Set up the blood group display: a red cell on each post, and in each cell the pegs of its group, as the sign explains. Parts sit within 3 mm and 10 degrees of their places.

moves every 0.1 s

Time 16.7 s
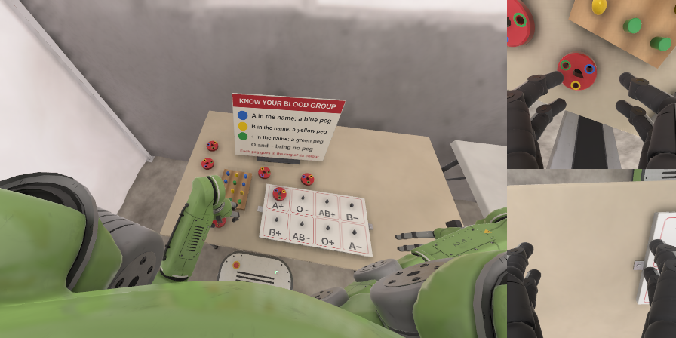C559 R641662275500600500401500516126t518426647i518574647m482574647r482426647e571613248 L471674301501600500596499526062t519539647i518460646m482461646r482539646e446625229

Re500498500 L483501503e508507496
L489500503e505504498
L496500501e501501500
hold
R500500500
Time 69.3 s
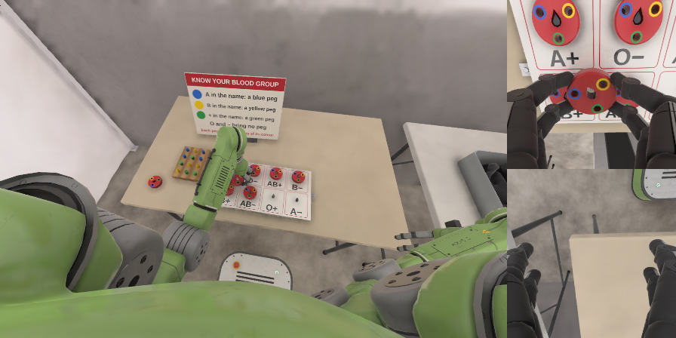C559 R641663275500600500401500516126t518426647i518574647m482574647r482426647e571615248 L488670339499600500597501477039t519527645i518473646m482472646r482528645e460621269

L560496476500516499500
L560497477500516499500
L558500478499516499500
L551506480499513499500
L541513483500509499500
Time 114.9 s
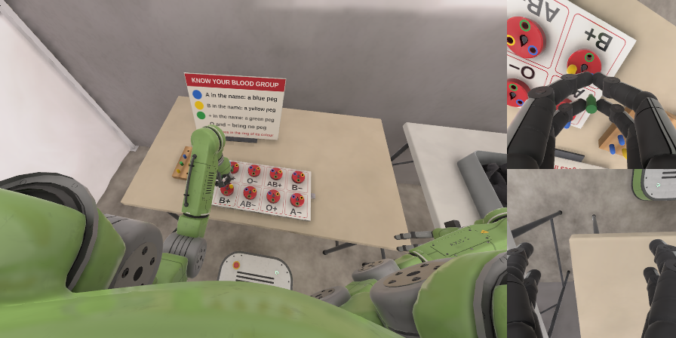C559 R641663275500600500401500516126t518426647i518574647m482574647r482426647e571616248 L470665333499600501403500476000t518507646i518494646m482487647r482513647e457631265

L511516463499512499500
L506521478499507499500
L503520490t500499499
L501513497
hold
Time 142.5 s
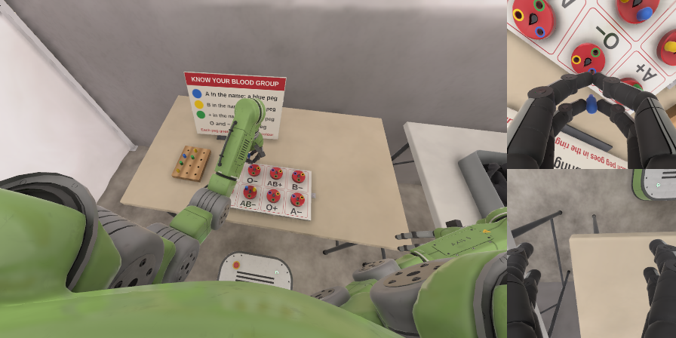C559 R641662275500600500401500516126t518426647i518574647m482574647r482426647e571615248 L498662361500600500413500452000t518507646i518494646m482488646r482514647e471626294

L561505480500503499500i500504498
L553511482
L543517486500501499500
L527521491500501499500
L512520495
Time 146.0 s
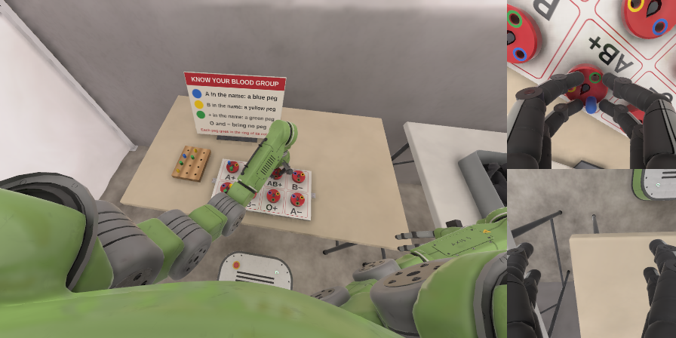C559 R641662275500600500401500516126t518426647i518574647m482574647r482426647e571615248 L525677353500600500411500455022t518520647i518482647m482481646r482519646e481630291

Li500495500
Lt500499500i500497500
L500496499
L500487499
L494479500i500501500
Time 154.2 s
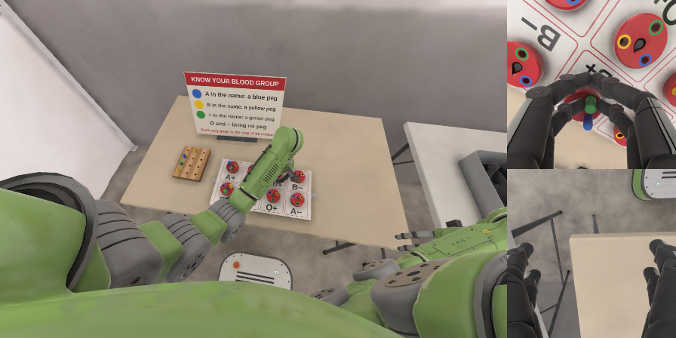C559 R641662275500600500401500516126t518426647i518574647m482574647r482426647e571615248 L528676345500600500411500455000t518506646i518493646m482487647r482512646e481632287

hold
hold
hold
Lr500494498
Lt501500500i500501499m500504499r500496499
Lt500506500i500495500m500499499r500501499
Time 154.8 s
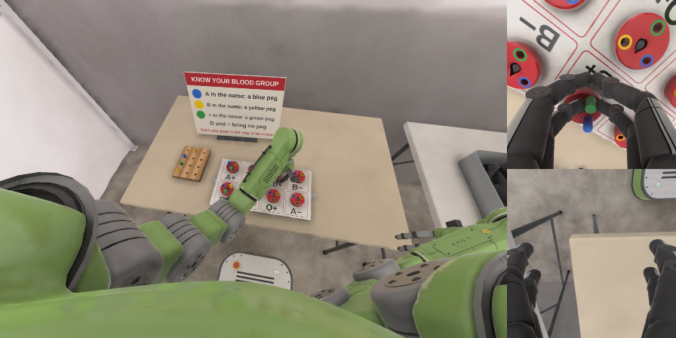C559 R641662275500600500401500516126t518426647i518574647m482574647r482426647e571615248 L528677345500600500411500455000t518506646i518493646m482487646r482513647e481633287

Lt500512501i500489501m500495500r500506500
Lt500512501i500488501m500494500r500507500
Lm500494501
Lm500497500
hold
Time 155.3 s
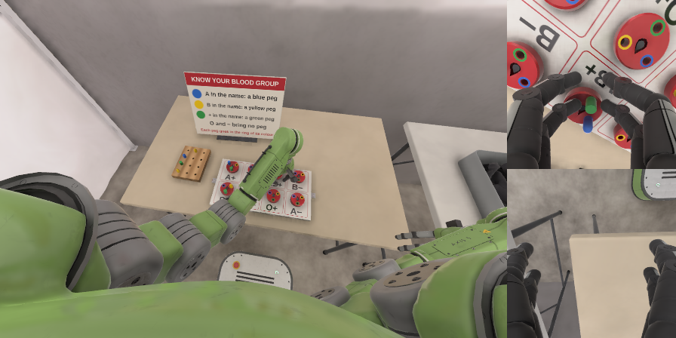C559 R641662275500600500401500516126t518426647i518574647m482574647r482426647e571615248 L528677345500600500411500455023t518520647i518481647m482480647r482520647e481633287

hold
L500493500
L499484500
L490477503500504500500
L478475509500510500500
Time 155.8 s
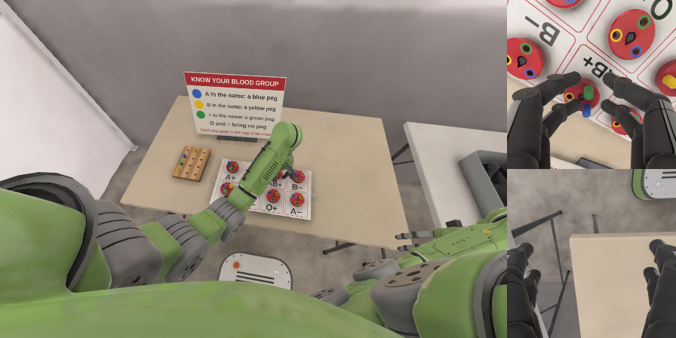C559 R641662275500600500401500516126t518426647i518574647m482574647r482426647e571615248 L525669346500600500409500459023t518520647i518480647m482480646r482520647e480631288

L465481514500522500500
L455490518500534500500
L451496520500542500500
L451498521500544501500
L451500520500545501500
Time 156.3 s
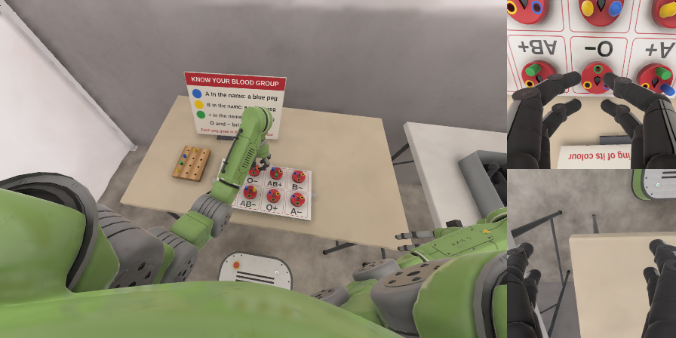C559 R641662275500600500401500516126t518426647i518574647m482574647r482426647e571615248 L504665355501600500401501516023t518520647i518480647m482480646r482520647e472628290

L451501520500545501500
L452501520501545500500
L452500520501545500500
L451500520501544501500
L451500520500544501500
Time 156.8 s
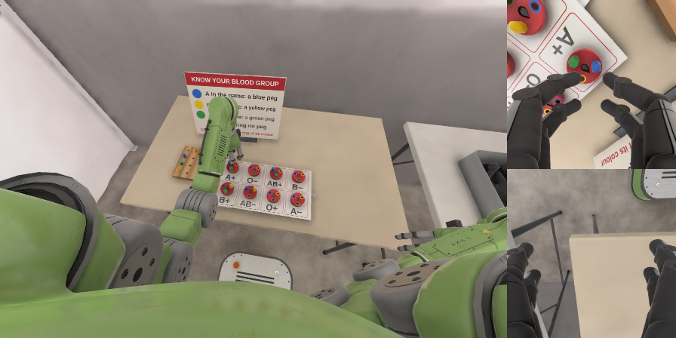C559 R641662275500600500401500516126t518426647i518574647m482574647r482426647e571615248 L475665367501600500451501587023t518520647i518480647m482480646r482520647e463624293

L452500520500545501500
L452500520501545500500
L452500520501544500500
L452499520501544500500
L452500520501544501500
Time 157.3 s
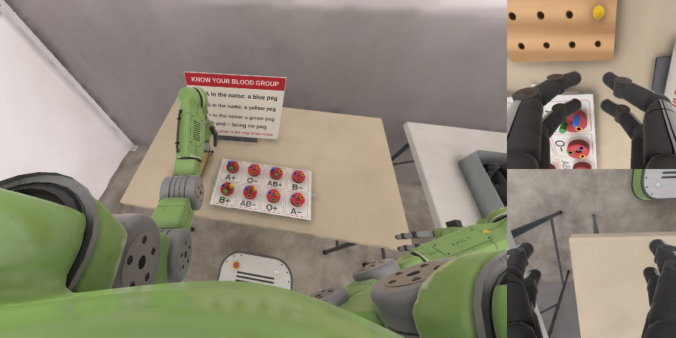C559 R641662275500600500401500516126t518426647i518574647m482574647r482426647e571615248 L450665378501600499531501595023t518520647i518480647m482480646r482520647e454617301

L453502519501544501500
L456505518501539500500
Re500501500 L460509516501531500500e483483516
L470513512501520501500
L482515507501510501500
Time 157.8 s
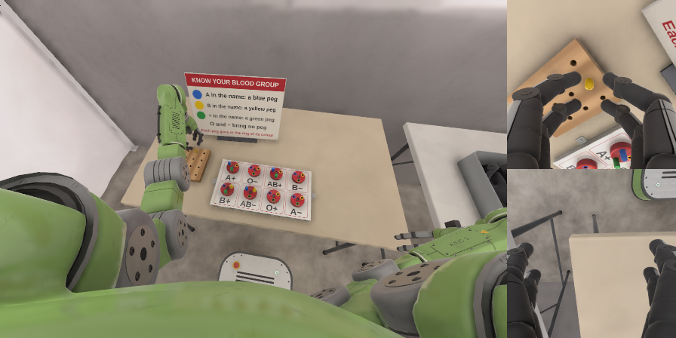C559 R641663275500600500401500516126t518426647i518574647m482574647r482426647e571616247 L430671386500600499577500564023t518520647i518480647m482480646r482520647e445610310

L492513502501504500500
hold
hold
hold
hold
hold
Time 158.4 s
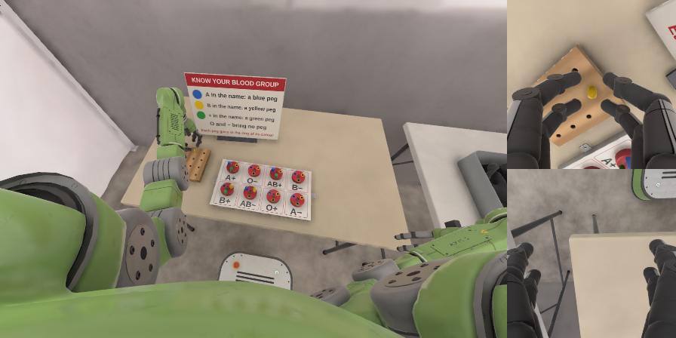C559 R641663275500600500401500516126t518426647i518574647m482574647r482426647e571616248 L428673386500600500578500563023t518520647i518480647m482480646r482520647e444610311

L501506500
L501512500
L501514500
L500512500
L500510499
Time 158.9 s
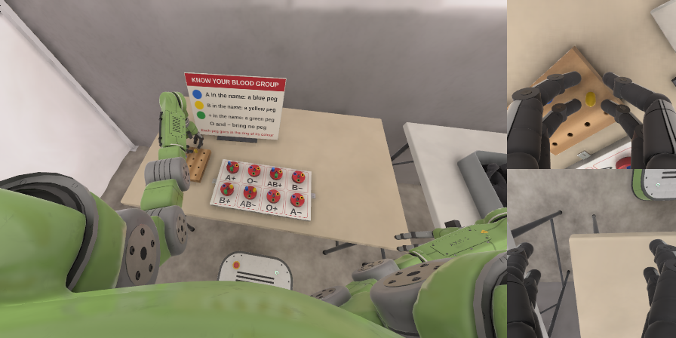C559 R641663275500600500401500516126t518426647i518574647m482574647r482426647e571616247 L429678387500600500578500563023t518520647i518480647m482480646r482520647e444612311

L500508499
L500505499
hold
hold
hold
Lt500494500i500505500m500504500r500495500
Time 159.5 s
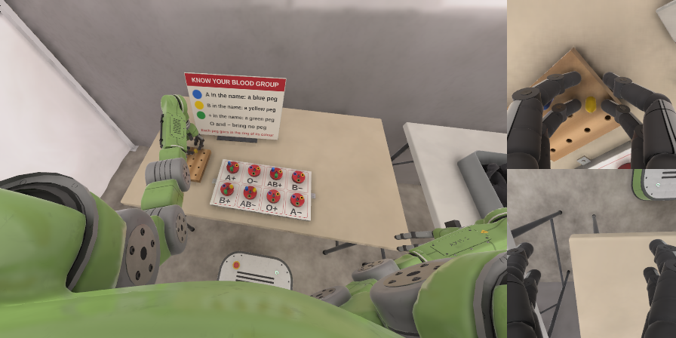C559 R641663275500600500401500516126t518426647i518574647m482574647r482426647e571616248 L429680387500600500578500563023t518520647i518480647m482480646r482520647e444613311

hold
Lt500494500i500505500m500504500r500495500
Lt500494500i500505500m500505500r500495500
Lt500494500i500505500r500495500
Lt500494500i500505500m500505500r500495500
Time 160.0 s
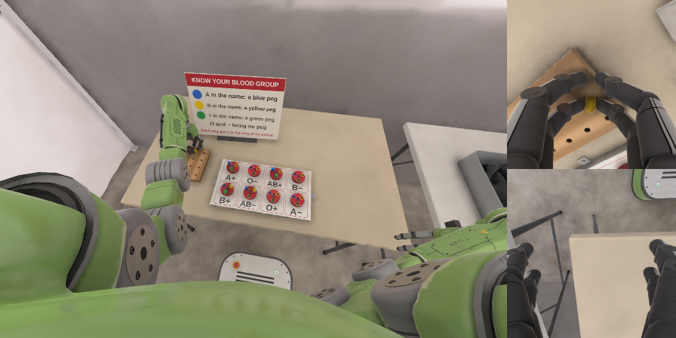C559 R641663275500600500401500516126t518426647i518574647m482574647r482426647e571616248 L429680387500600500578500563007t518510647i518487647m482486647r482513647e444613311

Lt500494500i500505500m500499500r500499500
Li500505500m500499500
L500498499i500505500
L500494499t500497498i500504498m500505498r500494498
L500489499t500493496i500509495m500511496r500489495
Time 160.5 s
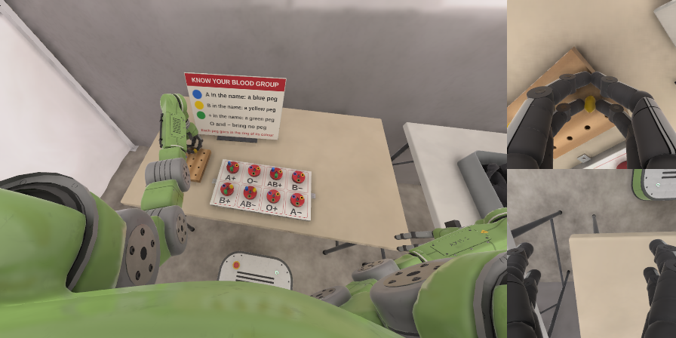C559 R641663275500600500401500516126t518426647i518574647m482574647r482426647e571616247 L429679387500600500578500563000t518505647i518492647m482485647r482512647e444612311

L500486499t500496498i500504497m500507498r500493498
L502479499500501501500i500504498r500494498
L508472497500503500500
L522471493500508500500
L540476488499516500500
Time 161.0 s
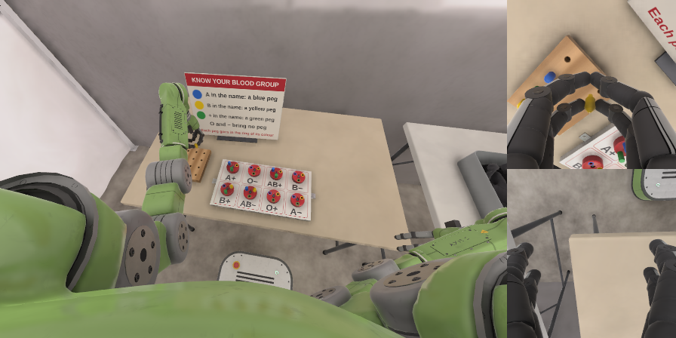C559 R641663275500600500401500516126t518426647i518574647m482574647r482426647e572616247 L435666385500600501583500556000t518504647i518492646m482486647r482512647e446610309

L555485484499523500500i500504498
L561493482499526500500
L563498481499527500500t500498498
L563500482500528500500
L563501482500528499500
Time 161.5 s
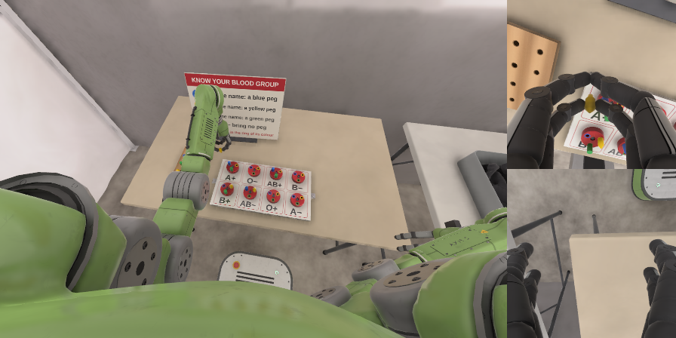C559 R641663275500600500401500516126t518426647i518574647m482574647r482426647e571616248 L465663377499600500599501515000t518505646i518492646m482486647r482512647e459611301

L563501482499528499500
L563500482499528499500
L563500482500528499500
L563501482500528499500
L562500482500527499500
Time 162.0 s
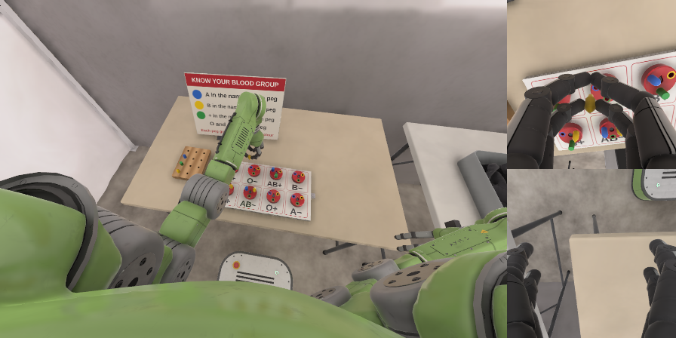C559 R641663275500600500401500516126t518426647i518574647m482574647r482426647e571616248 L502663367499600500591501459000t518505646i518492646m482486647r482512647e471611297

L562501482500527499500
L562503482500528500500
L556507484500525500500
L547514486500519499500
L533519490500513498500
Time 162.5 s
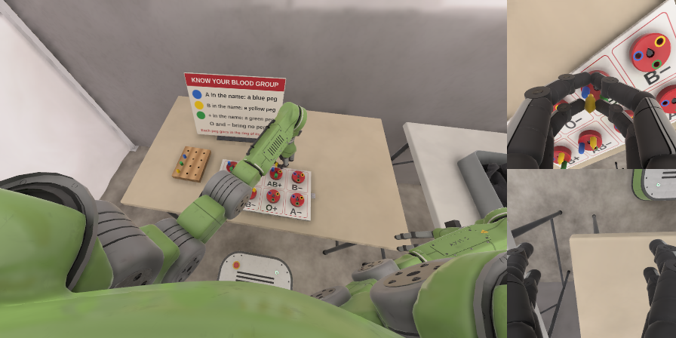C559 R641663275500600500401500516126t518426647i518574647m482574647r482426647e571616248 L531667359499600500566501424000t518505646i518492646m482486647r482512647e485608297

L518521494500507499500i500503499
L507517497500502499500
hold
hold
hold
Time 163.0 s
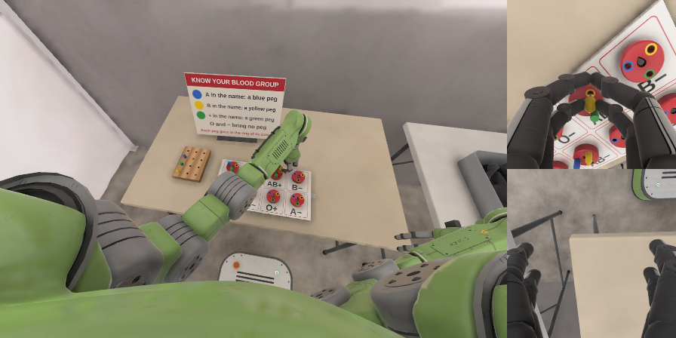C559 R641663275500600500401500516126t518426647i518574647m482574647r482426647e571616248 L535673358500600500563500422000t518505646i518492646m482486647r482512647e488610297

hold
L499500500
hold
L499501499
L499503499
L499505499
L499506499
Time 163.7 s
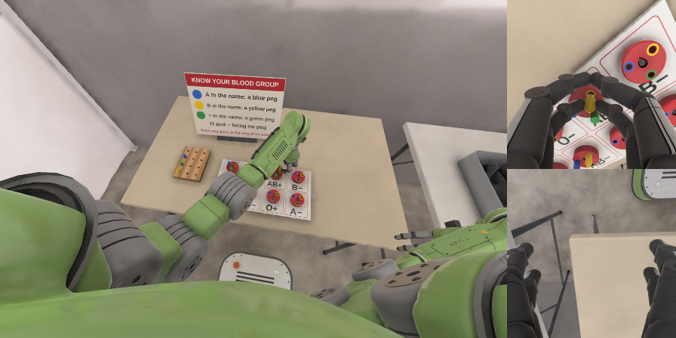C559 R641663275500600500401500516126t518426647i518574647m482574647r482426647e571616248 L535674358500600500563500422000t518505646i518492646m482486647r482512647e487610297

L499507499
L499507499
L500507499
L500506499
L499504499
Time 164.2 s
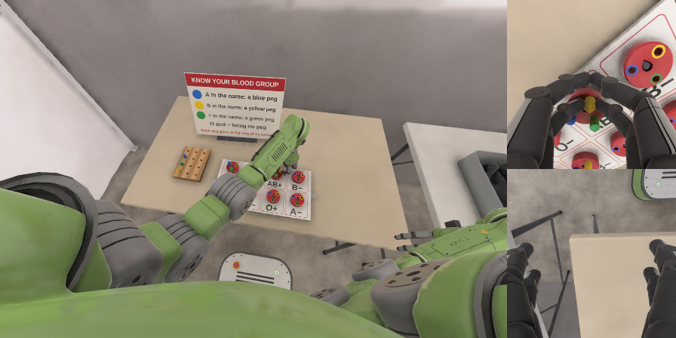C559 R641663275500600500401500516126t518426647i518574647m482574647r482426647e571616248 L535677358500600500563500422000t518505646i518492646m482486647r482512647e488612297

hold
hold
hold
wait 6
Lt500500499i500502499m500505498r500496498
Lt500507500i500495500m500500499r500501499
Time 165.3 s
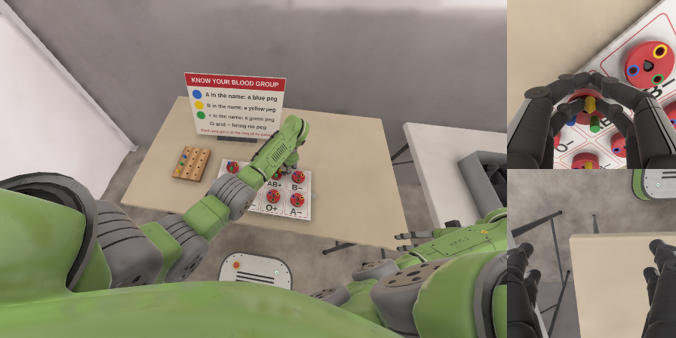C559 R641663275500600500401500516126t518426647i518574647m482574647r482426647e571616248 L535678358500600500563500422000t518506646i518492646m482486647r482512647e487612297

Lt500514501i500489501m500496500r500507500
Lt500514501i500488501m500494500r500508500
Lr500507500
Lt500503500
Li500499500r500501500
hold
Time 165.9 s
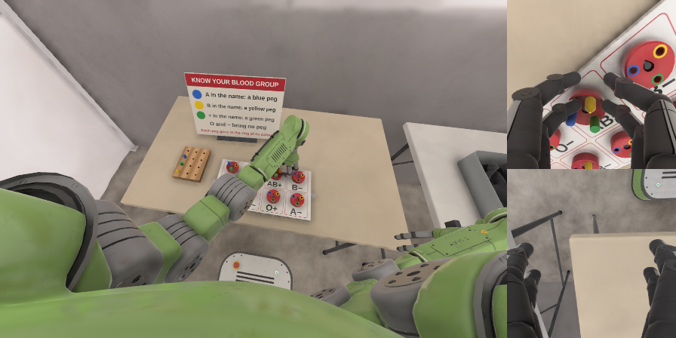C559 R641663275500600500401500516126t518426647i518574647m482574647r482426647e571616248 L535678358500600500563500422025t518520647i518480647m482480646r482520646e487612297

L500494500
L499483500
L490476501500498500500
L475475504500495500500
L457480507500489500500
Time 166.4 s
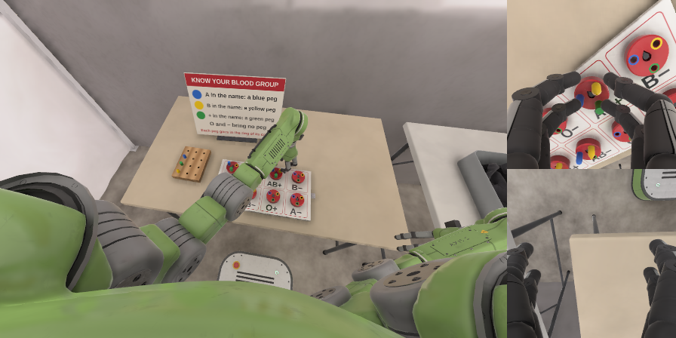C559 R641663275500600500401500516126t518426647i518574647m482574647r482426647e571616248 L530669359500600500565500424024t518520647i518480647m482480646r482520647e484610296

L443488510500482500500
L436496511499477500500
L434499512499475501500
L434501512500475501500
L434501511500474501500
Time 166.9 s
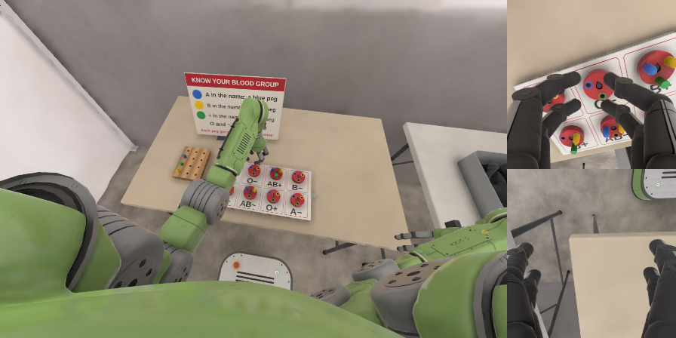C559 R641663275500600500401500516126t518426647i518574647m482574647r482426647e571616248 L501666364500600500587500452024t518520647i518480647m482480646r482520647e470613293

L433501512500474501500
L433501512500475501500
L434501512500475501500
L435501511500475501500
L435500511500475501500
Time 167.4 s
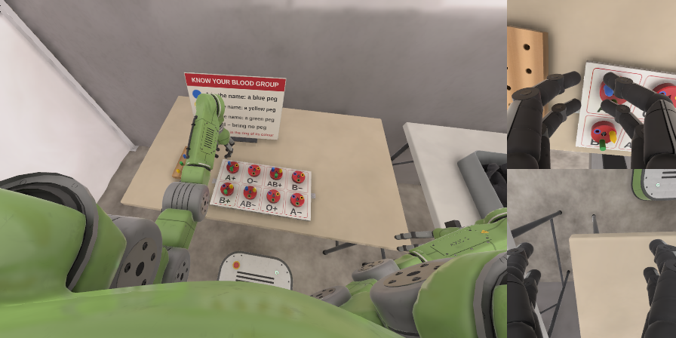C559 R641663275500600500401500516126t518426647i518574647m482574647r482426647e571616248 L463666371500600500600500501024t518520647i518480647m482480646r482520647e458614295

L434500512500475500500
L434501512500475500500
L435501511500475501500
L441504510500478501500
L449508509500483501500
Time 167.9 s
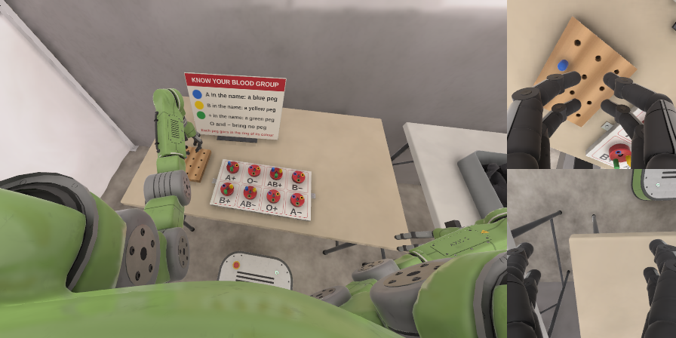C559 R641663275500600500401500516126t518426647i518574647m482574647r482426647e571616247 L429667377501600499589500545024t518520647i518480647m482480646r482520647e445612302

L463513507501489501500
L477516504501494501500
L490513501
L497506500
hold
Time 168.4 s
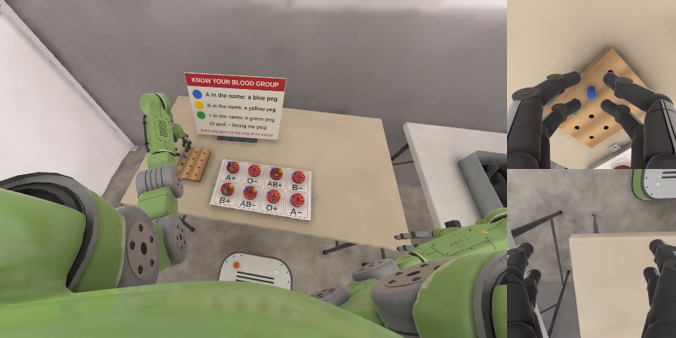C559 R641663275500600500401500516126t518426647i518574647m482574647r482426647e571616247 L417673379500600499584500554024t518520647i518480647m482480646r482520647e440612306

hold
hold
hold
L501506499
L501512499
L500514499
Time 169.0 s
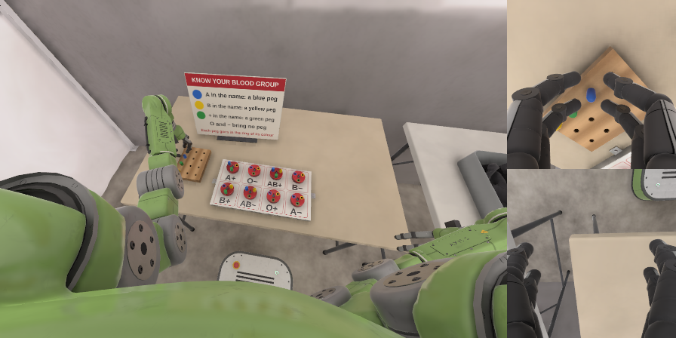C559 R641663275500600500401500516126t518426647i518574647m482574647r482426647e571616248 L417675379500600500584500554024t518520647i518480647m482480647r482520647e440613305

L500512499
L500510499
L500509499
hold
hold
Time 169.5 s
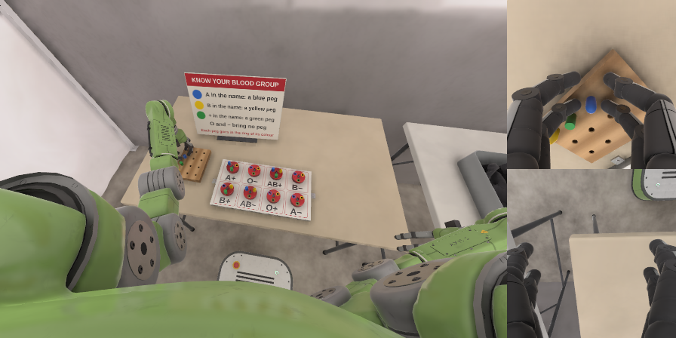C559 R641663275500600500401500516126t518426647i518574647m482574647r482426647e571616248 L417680379500600500584500554024t518520647i518480647m482480646r482520647e440615305

hold
Lt500495500i500505500m500505500r500495500
hold
Lt500495500i500505500m500505500r500495500
Lt500495500i500506500m500505500r500495500
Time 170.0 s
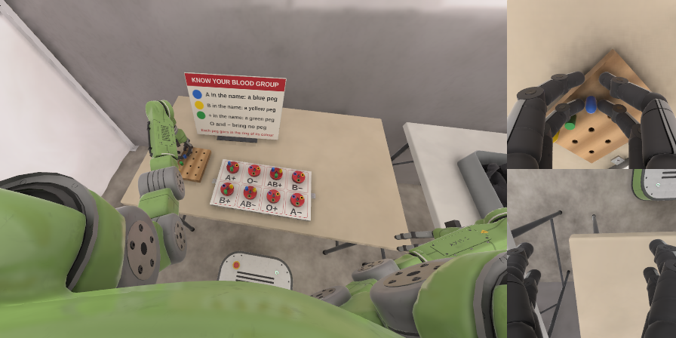C559 R641663275500600500401500516126t518426647i518574647m482574647r482426647e571616248 L417680379500600500584500554014t518515647i518485647m482485647r482515647e440615305

Lt500495500i500505500m500505500r500495500
Lt500495500i500506500m500505500r500495500
Lt500495500i500506500m500500499r500500499
Lt500495500i500506499m500500499r500500499
Lt500495500i500505499
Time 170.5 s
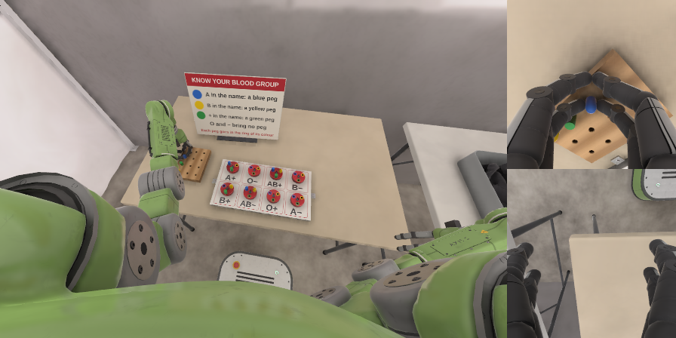C559 R641663275500600500401500516126t518426647i518574647m482574647r482426647e571616248 L417680379500600500584500554000t518507647i518493647m482486646r482514647e440615305

Lt500499499i500503499m500504499r500496499
L500498499t500496497i500508496m500510497r500490497
L500494499t500499498i500505497m500506498r500494498
L500490499t500498499i500504498
L500487500
L502480499
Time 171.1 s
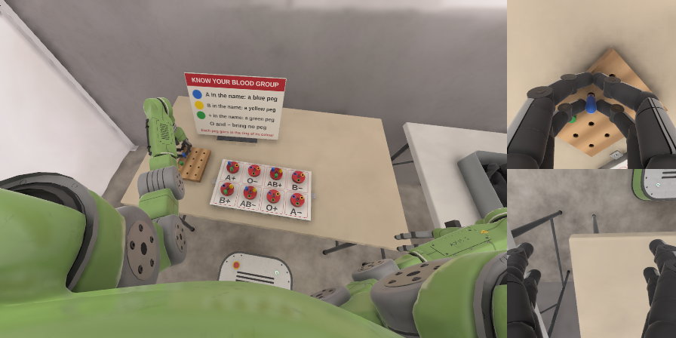C559 R641663275500600500401500516126t518426647i518574647m482574647r482426647e571616248 L417676379500600500584500554000t518507646i518494646m482487646r482513646e440614305

L506473497
L518471492
L536476484
L550484479
L557492476
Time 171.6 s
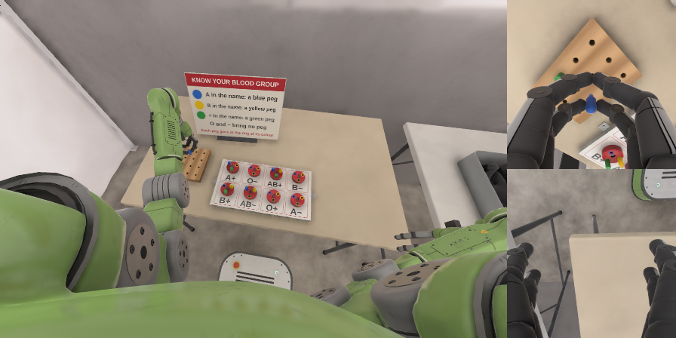C559 R641663275500600500401500516126t518426647i518574647m482574647r482426647e571616248 L431664373500600501584500554000t518507646i518494646m482487646r482513646e447613298

L559497475
L559500475
L559501475
L559501475
L560501475
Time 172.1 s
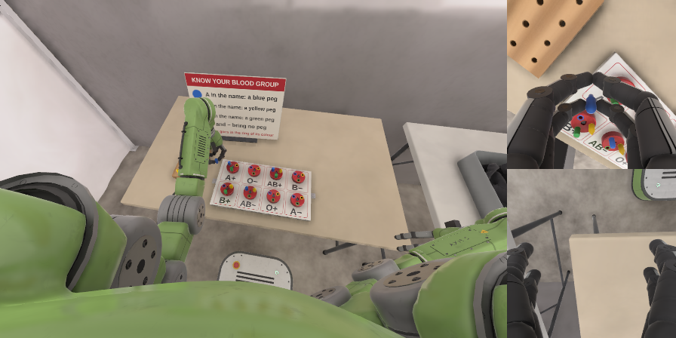C559 R641663275500600500401500516126t518426647i518574647m482574647r482426647e571616248 L463663361499600500584500554000t518507646i518494646m482487646r482513646e457617286

L560501475
L559502474
L559501475
L559501475
L559501475
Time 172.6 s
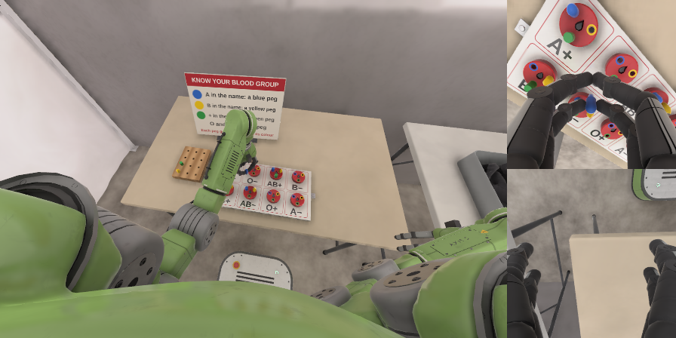C559 R641663275500600500401500516126t518426647i518574647m482574647r482426647e571616248 L495663348499600500584501554000t518507646i518494646m482487646r482513646e465620280

L559501475
L559501475
L559501476
L558504476
Re500501500 L553509478e523499502
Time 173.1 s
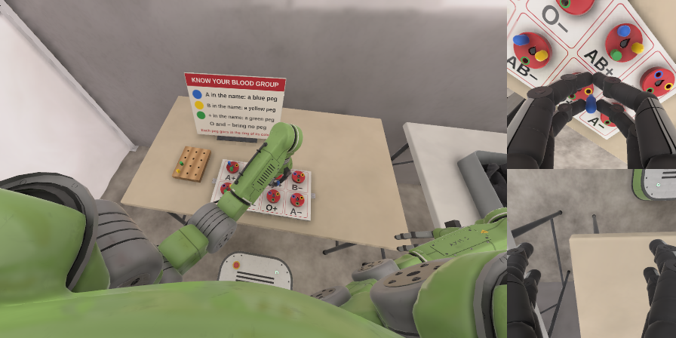C559 R641663275500600500401500516126t518426647i518574647m482574647r482426647e571616248 L526664335499600500584501554000t518507646i518494646m482487646r482513646e477620280

L544515481
L531519486
L517520492
L507516497
hold
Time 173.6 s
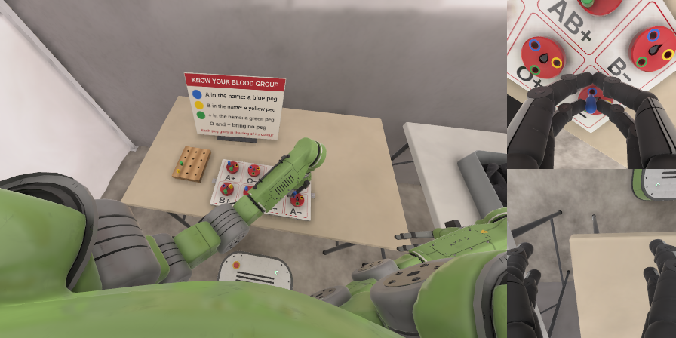C559 R641663275500600500401500516126t518426647i518574647m482574647r482426647e571617248 L541672329499600500584501554000t518507646i518494646m482487646r482513646e483622280

hold
hold
hold
L500502500
L500504500
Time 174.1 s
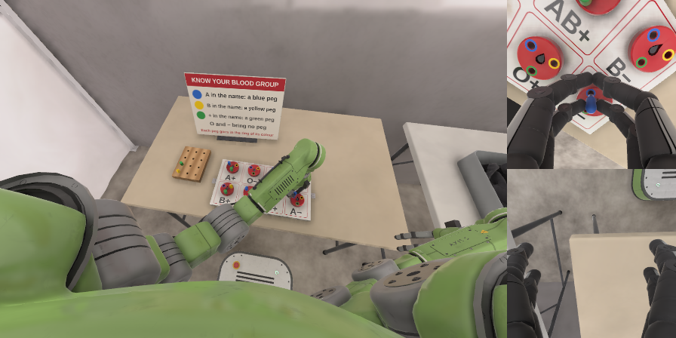C559 R641663275500600500401500516126t518426647i518574647m482574647r482426647e571617248 L541673329500600500584500554000t518507646i518494646m482487646r482513646e483623280

L499505500
L499506499
L499507499
L499507499
L499507500
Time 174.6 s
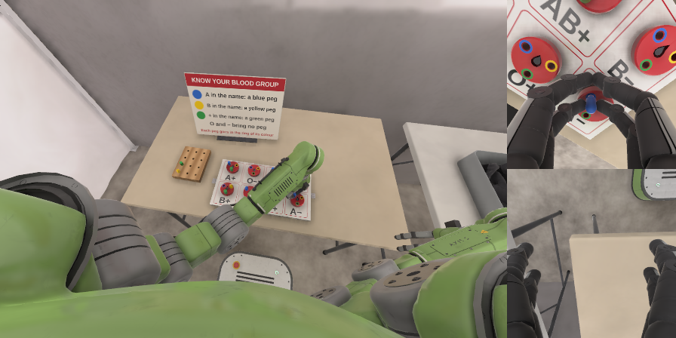C559 R641663275500600500401500516126t518426647i518574647m482574647r482426647e571617248 L541676329500600500584500554000t518507646i518494646m482487646r482513646e483624280

L499507500
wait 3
Lt500498499
Lt500502500i500499500m500502499r500498499
Lt500508501i500491501m500497500r500503500
Lt500512501i500487501m500494500r500507500
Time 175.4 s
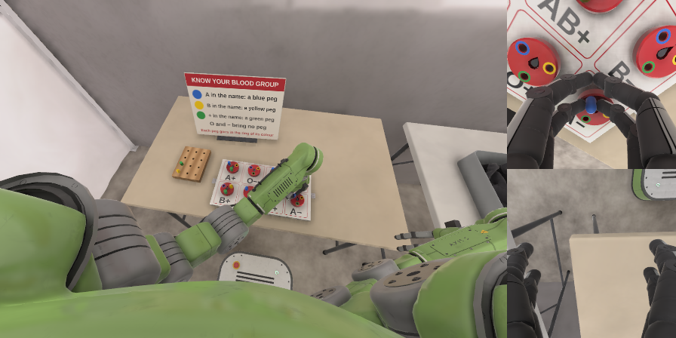C559 R641663275500600500401500516126t518426647i518574647m482574647r482426647e571617248 L541678329500600500584500554002t518510646i518492646m482486646r482514646e483624280

Li500488500m500494500r500507500
Li500492500
Lr500502500
hold
L500499499
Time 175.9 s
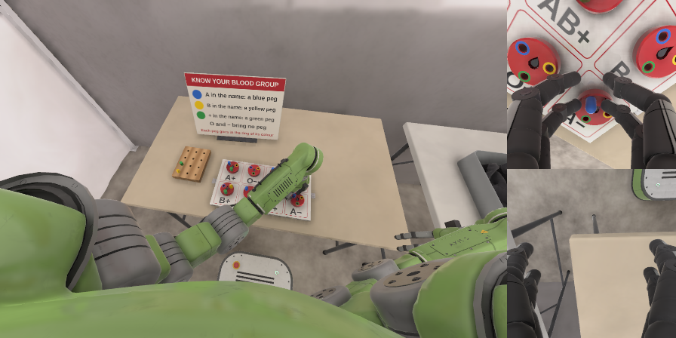C559 R641663275500600500401500516126t518426647i518574647m482574647r482426647e571617248 L541678329500600500584500554024t518520647i518480646m482480646r482520646e483624280

L500490499
L497481500
L485476504
L470477509
L454483515500499500500
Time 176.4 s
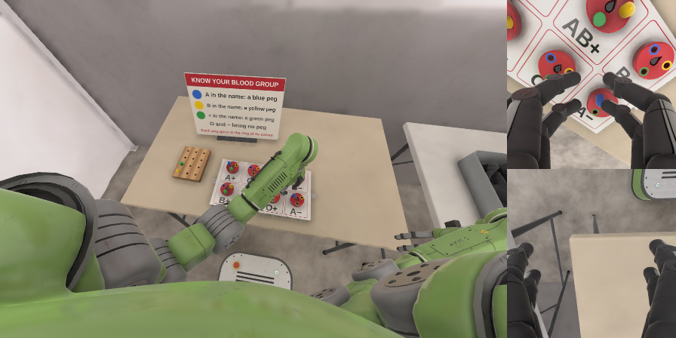C559 R641663275500600500401500516126t518426647i518574647m482574647r482426647e571617248 L532667332501600500584499554024t518520647i518480646m482480646r482520646e480622279

L442492518
L437498519500498501500
L437500520
L437500520500498501500
L436501520
